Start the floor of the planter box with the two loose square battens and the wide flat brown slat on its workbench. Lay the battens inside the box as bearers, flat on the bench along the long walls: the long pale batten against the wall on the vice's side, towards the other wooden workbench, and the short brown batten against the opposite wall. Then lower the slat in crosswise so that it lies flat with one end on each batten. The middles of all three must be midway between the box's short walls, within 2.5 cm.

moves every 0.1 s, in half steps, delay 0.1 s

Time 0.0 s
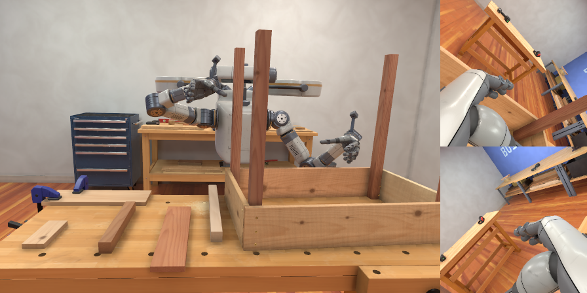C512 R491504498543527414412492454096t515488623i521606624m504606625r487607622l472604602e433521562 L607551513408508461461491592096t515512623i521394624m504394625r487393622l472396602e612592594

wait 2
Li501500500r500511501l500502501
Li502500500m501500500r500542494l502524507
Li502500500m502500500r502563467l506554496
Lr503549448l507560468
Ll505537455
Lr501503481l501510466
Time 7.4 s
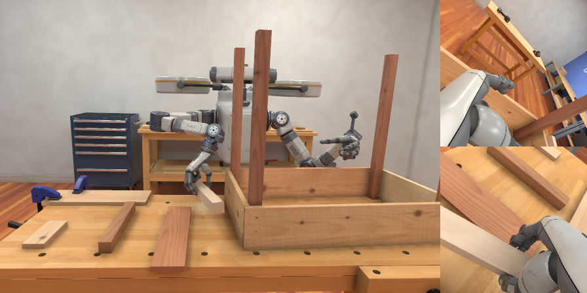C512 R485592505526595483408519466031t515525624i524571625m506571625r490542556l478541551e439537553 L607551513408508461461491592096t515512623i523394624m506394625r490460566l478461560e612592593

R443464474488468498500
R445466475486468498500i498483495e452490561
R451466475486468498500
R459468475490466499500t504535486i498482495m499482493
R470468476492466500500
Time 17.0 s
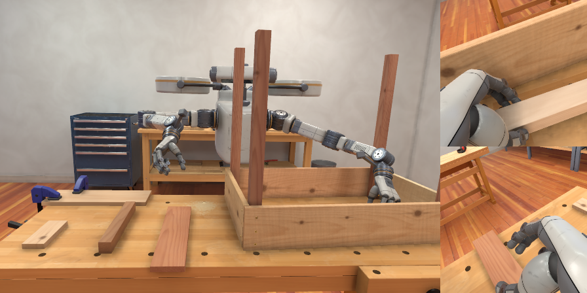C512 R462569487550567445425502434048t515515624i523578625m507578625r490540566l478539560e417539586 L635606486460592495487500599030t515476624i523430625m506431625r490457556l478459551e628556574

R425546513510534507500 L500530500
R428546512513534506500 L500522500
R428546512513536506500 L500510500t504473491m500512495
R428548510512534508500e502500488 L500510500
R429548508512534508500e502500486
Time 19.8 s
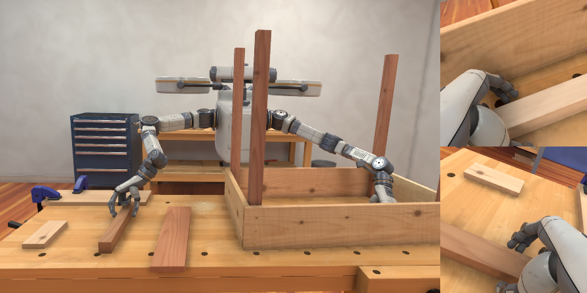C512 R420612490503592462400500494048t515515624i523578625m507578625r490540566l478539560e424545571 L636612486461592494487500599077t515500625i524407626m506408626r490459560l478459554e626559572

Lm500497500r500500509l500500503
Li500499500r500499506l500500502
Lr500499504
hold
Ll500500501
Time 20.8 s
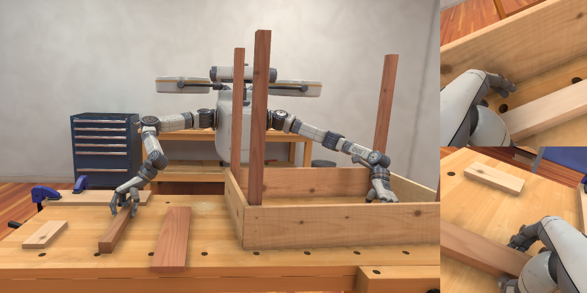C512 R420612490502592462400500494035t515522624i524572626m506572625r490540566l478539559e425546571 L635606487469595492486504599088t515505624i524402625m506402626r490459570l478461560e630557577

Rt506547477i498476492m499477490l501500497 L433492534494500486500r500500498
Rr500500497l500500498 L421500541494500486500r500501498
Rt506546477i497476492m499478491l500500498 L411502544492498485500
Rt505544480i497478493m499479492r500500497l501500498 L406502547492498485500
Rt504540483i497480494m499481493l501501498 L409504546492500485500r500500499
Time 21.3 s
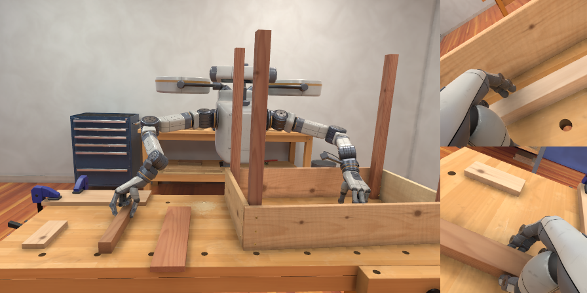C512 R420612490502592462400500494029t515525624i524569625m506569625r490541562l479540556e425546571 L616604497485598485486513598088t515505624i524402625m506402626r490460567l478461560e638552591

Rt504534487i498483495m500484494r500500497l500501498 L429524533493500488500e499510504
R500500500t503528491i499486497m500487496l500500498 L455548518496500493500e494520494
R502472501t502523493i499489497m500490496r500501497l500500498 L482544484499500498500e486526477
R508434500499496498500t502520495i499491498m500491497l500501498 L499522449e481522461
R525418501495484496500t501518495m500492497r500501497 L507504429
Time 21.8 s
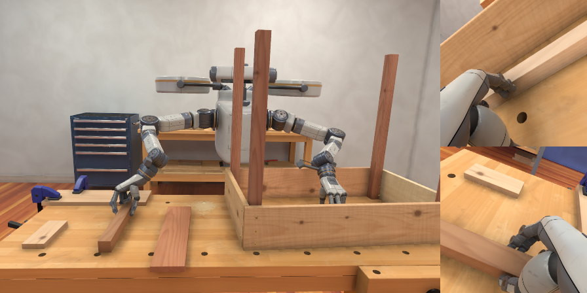C512 R420608490503592462400501494030t515524624i523570625m506569625r490542558l479540553e424545571 L603612499493598481487518598088t515505624i524402625m506403626r490459566l478461560e637556592

R544430505489474495500t501519495l500501499 L509502428
R555448506487468494500t501526492i499488497m500489496r500501498 L507502442
R557460505487466494500t502531489i499485496m500487495 L504500459m500497499
R557464505487466494500t502533488i499484495m499486495 L503500478
R559464505487466494500m499486495
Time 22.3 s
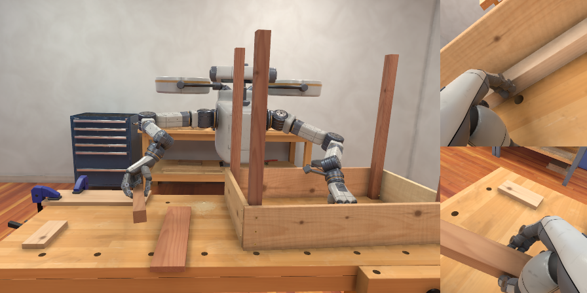C512 R434591491518588456405503467030t515524624i524569625m507569625r490543556l478542551e419541580 L605612484492598481487518598087t515505624i524402625m506403625r490459566l478461560e631560580

R556464507487466494500 L495480515
R557466505488466492500t503531489i498485496 L487452536498500501500m500495500
R557466505490464493500 L483434537493502504500m500499500
R558464503491464495500t503529490i498487496m500487495 L480428525487504509500m500501500
R557466498491464495500t503528491m500488496 L481428515484504512500
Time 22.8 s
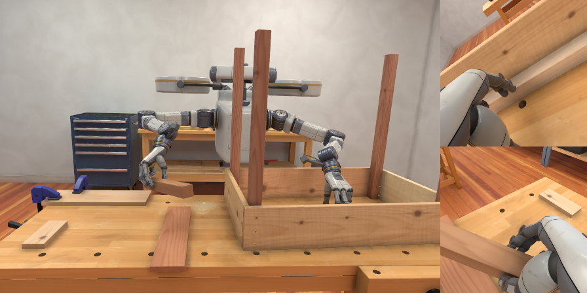C512 R450582493537582456422502438030t514524624i524569625m506569625r490543556l478542551e417540587 L602602490490597477488522597089t515505624i524402625m506400625r490459566l478461560e634557584

R556468496493466496500t503527491 L482430511484504510500
R537478496494478498500i499487497 L487452509489504507500
R515492498498490499500
hold
hold
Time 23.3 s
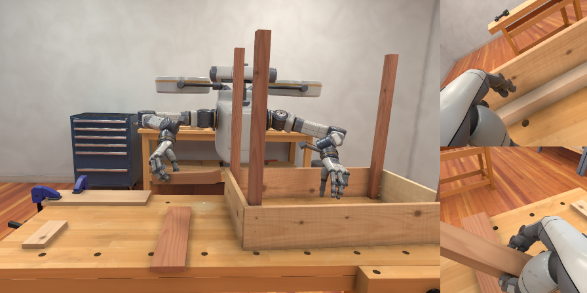C512 R460576492547580462436500423030t515524624i524569625m506570625r490543556l478542551e417539588 L598589491484593468489530595089t515505624i524402625m506401625r490459566l478461560e637553589

Rt503526492i498488497
hold
hold
R498500501t503525492m499489496
hold
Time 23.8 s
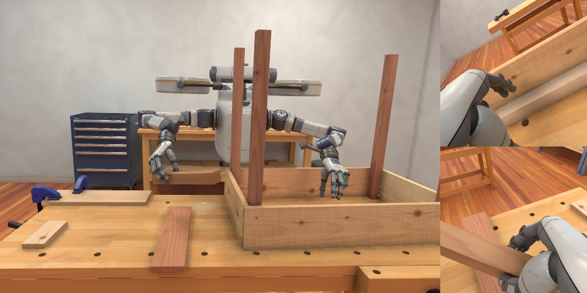C512 R460576492547580461436500423030t515524624i523570626m506570625r490543556l478542551e417539588 L598590491484594469489530595089t515505624i524402625m506401625r490459566l478461560e637553589

hold
Rt503527491i499487496m500488495
R502498501i499486496 L500498500
R520488498496488499500 L495474503494502505500
R543474494494472498500t503528491m500487496 L488444507487504509500
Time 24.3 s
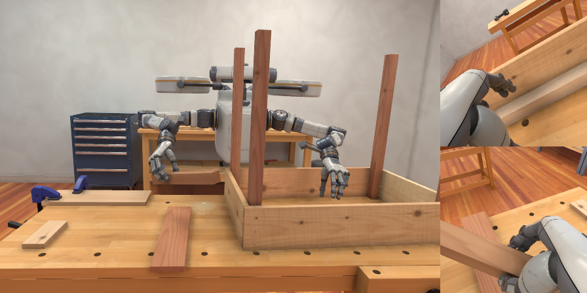C512 R460576492547580462437500423030t515524624i523570625m506570625r490543556l478542551e417539588 L598589491483593468489530595089t515505624i524402625m506401625r490459566l478461560e637553589

R555468490496464501500e506490479 L484428512484504510500e505490512
R554470487499462504500 L481426513484504510500e509476517
R557472486501462504500 L478430510489504509500
R559476484501464502500 L472430508491504508500
R568476483501464504500 L463436505498504506500
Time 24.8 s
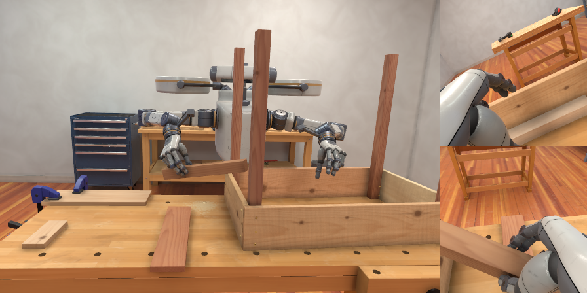C512 R476569490556580478466498406030t515524624i523570625m507570625r490543556l478542551e419537581 L593569494474587457489541590089t515505624i524402625m506401625r490459566l478461560e639548593

R579476486500464506500 L455438503505502504500
R593480489498468506500t503527491i499487496m499488495 L447444496515502500500
R600484493499472504500 L441454495524500497500
R606492496499478504500e545482441 L436460491529500494500
R606496501496486505500t503528490i499486496m500487495e548482444 L436468491532500491500e444464410
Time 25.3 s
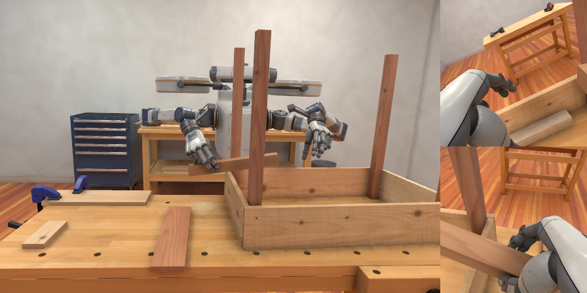C512 R500564488555583496496497400030t515524624i523570625m506570625r490543556l478542551e428534566 L578554494473591469490529595089t515505624i524402625m506401625r490459566l478461560e634546579

R606496503494490505500t503529490e552486447 L436472491535500490500
R609498506495492503500t503530490i498485496m500486495 L438472492534498491500
R605500505497492503500 L460484494523500494500
R607500505497492503500t503529490i498486496m499487495 L484492497
R572500503
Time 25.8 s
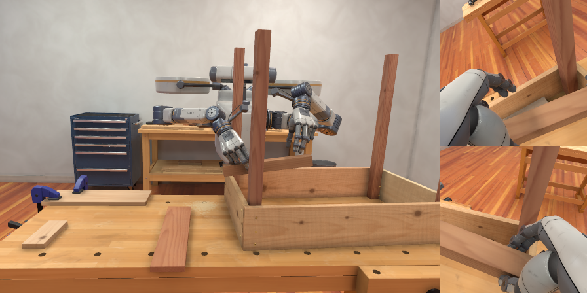C512 R530564489552586498506494400030t515524624i523569625m507570625r490543556l478542551e443531551 L564548492479598495492504600089t515505624i524402625m506401625r490459566l478461560e618536559

R529498502498498499500
L498500501
Rt503528490
L500502500t500495500i500504500m500504500
L494526500499500504500t500487500i500512500m500513500
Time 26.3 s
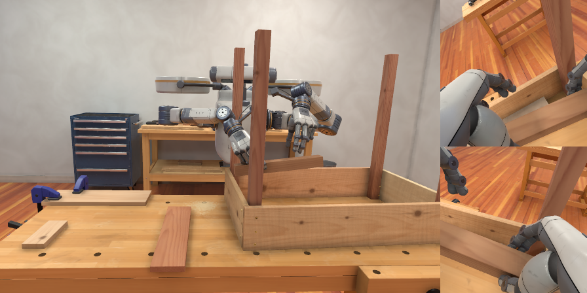C512 R536563489551586498508493401030t515524624i523570625m506570625r490543556l478542551e450530547 L564548493479598494492504600088t515505624i524402625m506401625r490459566l478461560e617536559

R498500499 L482556499500500506500t500487500i500512500m500513500
L480568498500500506500t500488500i500511500m500512500
L484558497t500490500i500505500m500505500r500500499l501500499
L492536500t500498500r500501500l501500500
Lt501490500i500506500m500505500r500500499l500500499
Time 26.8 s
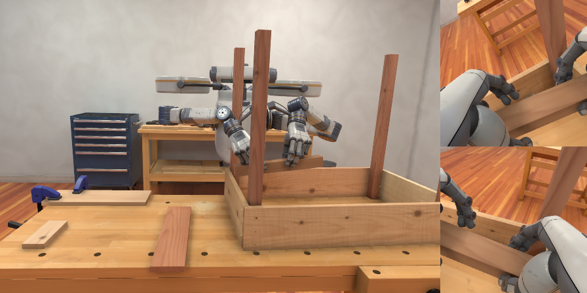C512 R536564489551586498508493401030t515524624i523570625m506570625r490543556l478542551e449530547 L560562492475597494492504600055t515487624i524417625m506417625r490460566l479461559e618543559

Lt500501500i500502500m500502500r500500501l500500501
Lr500499500
L500500500t500498500i500504500m500503500r500500501
L498502499t500489500i500512500m500512500r500500499
L494506498i500512500
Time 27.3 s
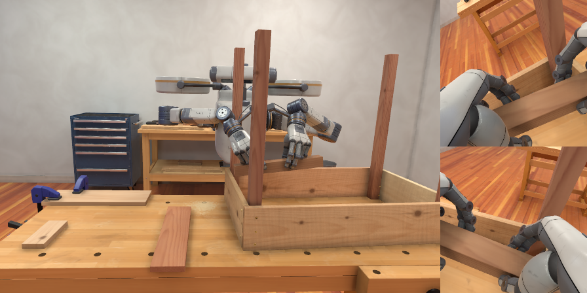C512 R536564489551586498508493401030t515524624i523570625m506570625r490543556l478542551e449530547 L560563492475597494492504600047t515484624i524422625m506422625r490460567l479461560e618544560

Lt500498500i500502500m500502500
Lt501486496i499506498m500504498r500500499l500500498
Lt503467488i498515495m499513495r500500497
Lt506454478i497524492m499521491l501500497
Lt506457479r500500497
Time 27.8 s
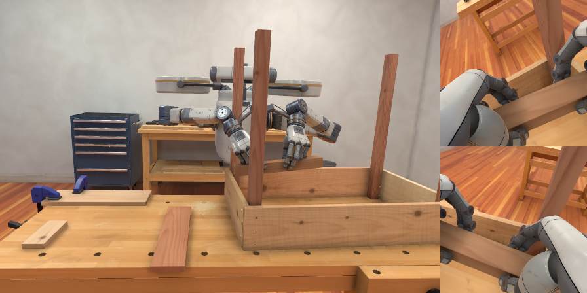C512 R536564489551586498508493401030t515524624i523570625m506570625r490543556l478542551e449530547 L559563492475597494492504600030t515475624i523430625m506430624r490459564l479461558e618544559

Lt506455477i497527491m499523490r500500497l501499497
Rt503525492i499488497m500489496 Lt506458480i498525492m499522491
R506498502t501511498i500495499m500495499 L504498499t505461482i498523492m500520492r500500497l500500498
R510496501t500499500i500501500m500501500 L511496499t505464485i499520494m500517494r500500497l500500498
R510496501t500497500i500503500m500503500 Lt504470489i498517495m500514495l500500498
R504496501t500496500i500504500m500504500 L504498501t503475491i499514496m499512496r500499497l500499498
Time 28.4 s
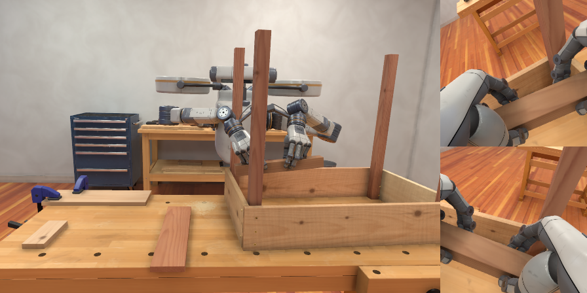C512 R537563489551586498508493401032t515523624i523571625m506571625r490543556l478542551e450530546 L560563492475597494492504600030t515475624i524430625m507430624r490460560l479460554e618544560

R487472500t500486500i500514500m500514500r500499504l500499501 Lt502478494i499512497m499510497l500499498
R470440497500502500500t500476500i500524500m500524500l500498505 L502500501t502480494
R448440493500508494500t501470499i500527500m500530500r500497504l500499504e468476524 L525508520501498504500t502478494r499499499l500499499
R431466487500518485500r500499505 L558518545502496507500t503474491i498514496m500511496
R423496485502524480500i500509498r500499505l501499503 L577524557503496509500t503469489i498516495m500514495r500499499
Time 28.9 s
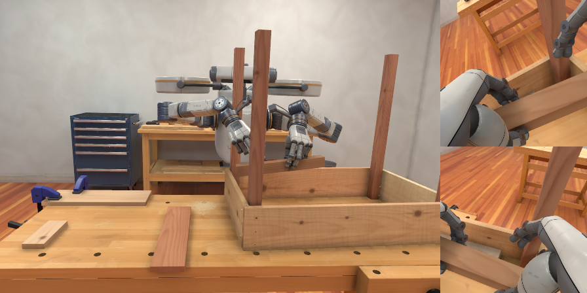C512 R532554488553585496505493400083t515498625i524596626m506596626r490541560l478540555e447527549 L563564493474596494491504600031t515476624i524430625m506430625r490458557l478458552e621545562

R424516483501526477500i500504499r500500504l501499504 L577526557505498510500t504467488i498518495m499515495r500499499
R425524479501528477500l501499503 L573532556504498507500t504465487m499516494
R429526480500528479500r500500501l500500502 L569540554504498507500
R432528484501530484500 L567550549503498505500t504467488m500515495
R435532487504532487500 L563558546503498505500t504469489i498516495m500514495
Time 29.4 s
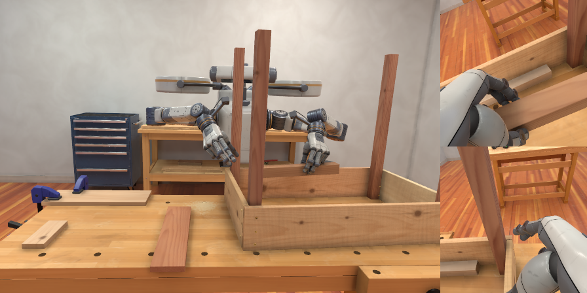C512 R511556483566573482479495402096t516488623i524606624m506607625r490540565l479539559e433533559 L582572509467594496488500599030t515475624i524431625m506430625r490457556l478458551e637547586

R440534490505534491500e480508523 L556566544t503470490i498515496m499513496
R444536491506534495500 L552574541t503472491i498514496m499512496
R450534493507534498500 L549576538t503473491
R456536495510534501500 L546576535t503474492m500511496
R459536496511534503500 L548580535i498513497
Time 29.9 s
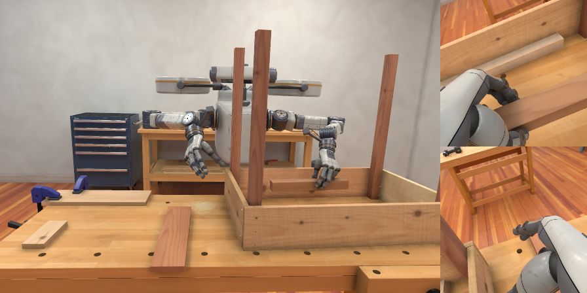C512 R495565479563569465450502414096t516488623i524606624m506607625r490540566l479539560e428537565 L598591521465594496487499599030t515476624i524431625m506430625r490457556l478458551e642541607

R463536497511534505500 L546576535
R465536498510534507500 L530560524
R469536499512532508500 L510542507t503475492m499511496
R471536500514532508500 L500532500
R473534500514532510500 L500528500
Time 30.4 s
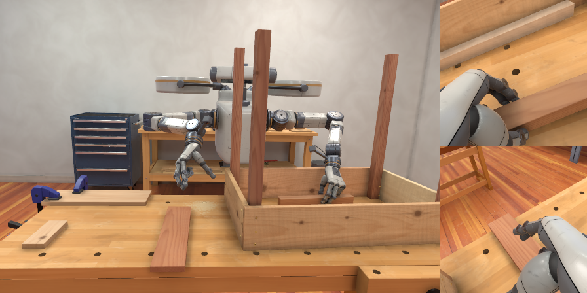C512 R484575478547576455425507435096t516488623i524606624m506607625r490540566l479539560e430539562 L607609528466594496487500599030t515476624i524430626m507430625r490457556l478458551e642538612

R473534500514532510500 L500520500t504474492i498514496
R475534501514532510500
R473536498514532510500e530498471
R473536498514532510500 Lt504472491i499514496m499512496
R473534498512532510500
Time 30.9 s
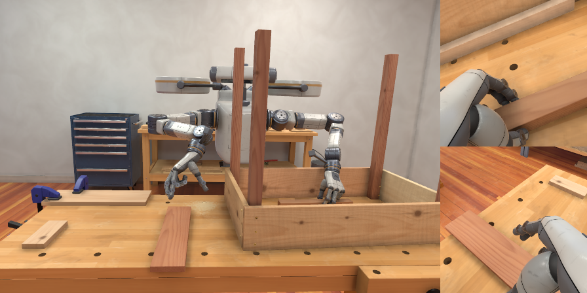C512 R476586478526585454408507461096t516488623i524606624m506607625r490540566l479539560e437540555 L607612528466594495487500599030t515476624i523431625m506430625r490457556l478458551e642540611

R475536499512532508500
R474536496514532508500
R474534496514530510500
R484522499508520507500
R494508500
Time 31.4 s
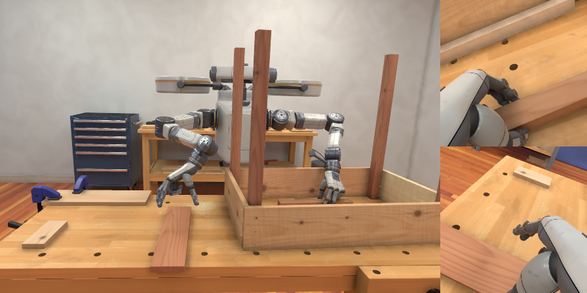C512 R468596478505592461400502491096t516488623i524606624m506607625r490540566l479539560e446543548 L607612528466594495487500599030t515476624i524431625m506430625r490457556l478458551e642540611

hold
hold
hold
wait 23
R502524492514500502500 Lt503476493i498512497m500510497
R503548484527500502500 Lt501490498i499505499m500504499
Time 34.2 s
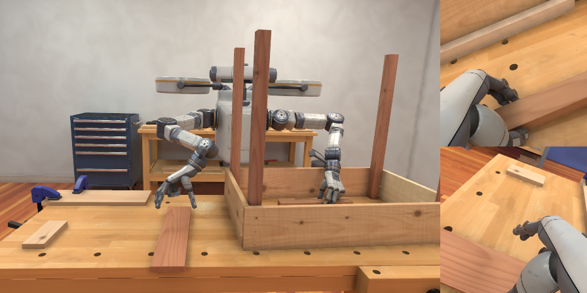C512 R467597478503593463400501494096t516488623i524606624m506607625r490540566l479539560e447544548 L607612528466594495487500599030t515476624i524431625m506430625r490457556l478458551e642540611

R504560480529500502500 Lt500501500i500499500m500499500
R503558484522500503500 Lt500503500i500497500m500497500
R503554490514500502500 Lt500504500i500495500m500495500
R501544496 Lt500514500i500486500m500486500r500500503l501502502
R500526500500500500500 Lt500524500i500477500m500476500r500501504l500501503
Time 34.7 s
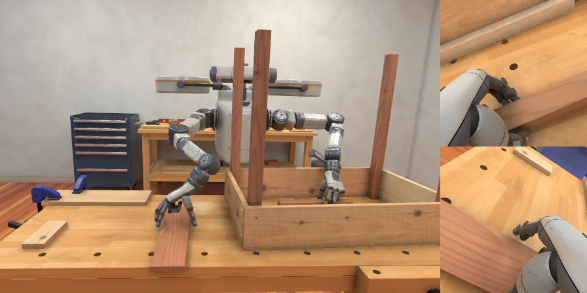C512 R468613475501598483400500494096t516488623i524606624m506607625r490540566l479539560e460550543 L607613528466594496487500599039t515480624i523426625m506426625r490457556l478458551e642540611

Lt500530498i500471498m500471500r500502509l501502505
Li500480498r500501508l500501504
Lr500501507
Lr500500507l500500502
Lr500500506
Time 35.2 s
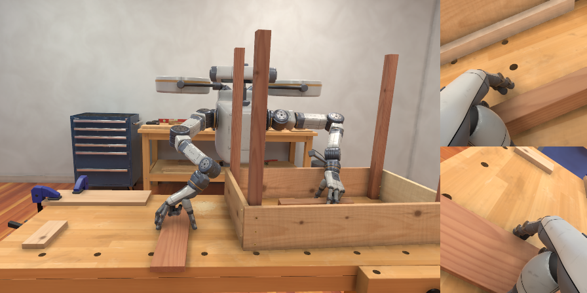C512 R468614475501598482400500494096t516488623i524606624m507607625r490540566l479539560e461551542 L607612528466594495487500599096t515512623i524394624m506394625r490460566l478460557e642540611

Ll500500502
Lr500500503
Lr500499501l501501501
Rm499499501
Lr500499500
Lr500499500
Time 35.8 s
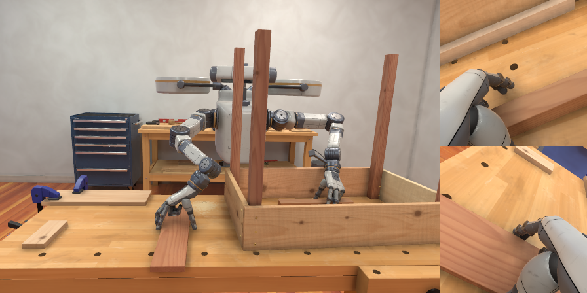C512 R468614475500598482400499494096t516488623i524606624m507606625r490540566l479539560e461551542 L607612528466594495487500599096t515513622i524394624m506394625r490460570l479461559e642540611

Lr500499499
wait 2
Rm499500500 Lr500500499
Lr500500498
hold
Lr500500499
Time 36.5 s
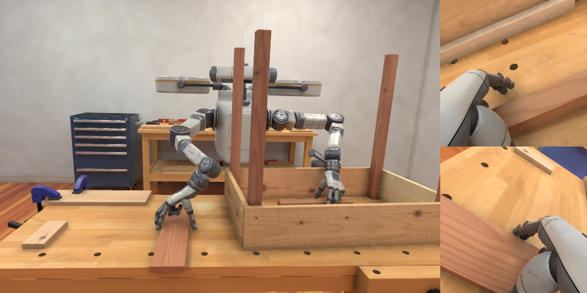C512 R468614475500598482400499494096t516488623i524606624m506606625r490540566l479539560e461551542 L607612528466594495487500599096t515513622i524394624m506394625r490459567l479461559e642540611

Lr500500499
hold
hold
Rt499510501i500489501m500491500 L497468491506500494500r500501499
Ri500487501m500487500 L492438477510500486500
Rt500508501i500494501m500487501 L487448446510502482500
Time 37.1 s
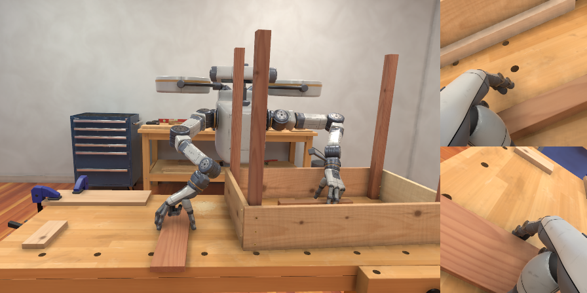C512 R467614475500598482400499494093t515493624i523599625m507604625r490540566l479539560e461551542 L607608526469595498487497599096t515513622i524394624m506394625r490460566l479461559e642540611

Rt500501500i500503500m500493501 L483482418512502483500r500500501e486554408
Rm499493501 L481504402512500483500e474558392
L481516411509500484500
L487538454505500489500
Rt500503500i500499500m500499500 L494548498
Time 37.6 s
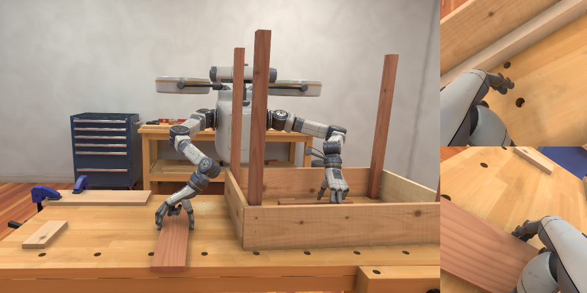C512 R467614475500598482400499495089t515495624i524600625m507599625r490540566l479539560e461551542 L603606506483598509487489599096t515513622i524394624m506394625r490460566l479461559e637552589

Rt501521502i500490502m500490501r500500499l500500499 L497536539
Rt502539498i499481502m499481499r500500497l501500497 L493528571t501497501
Rt503549494i499475502m499473498 L493528586
Rt502546494m499474498r500500497l501501497 L492528589t500496501
Rt502545494i498475501r500500497l501500497 L492526588
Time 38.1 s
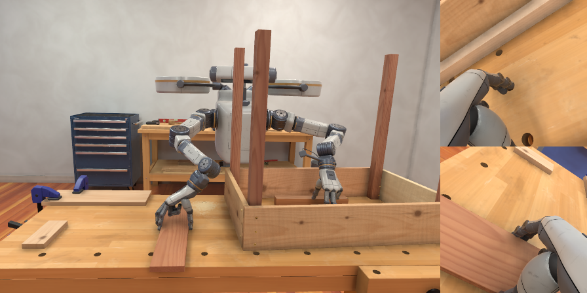C512 R467614475501598482400500494082t515501625i524598626m507598625r490540563l479539557e461551542 L601609518484598510487488598096t516515622i524394624m506394625r490460566l479461559e639551594

R502498501t502544494i498476501l500500498e496490499 L493526586t499495501
R501464502501496498500r500500497l500500498 L495528572t499496501
R499428504499490498500m499475498l500500498 L496528553
R489420509495480496500r500501497l500501498 L498528535
R482436518491470495500 L501522517
